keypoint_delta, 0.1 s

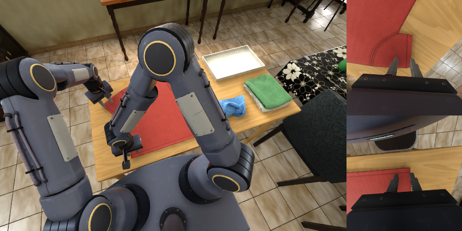R -178 683 187, 0 100 0, -94 0 -33, 31. L -347 682 446, 0 100 0, -68 0 -73, 32. Base. Camera 725, 0 88 48, 100 0 0

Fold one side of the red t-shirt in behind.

R500501500 L500501500501501499500501500
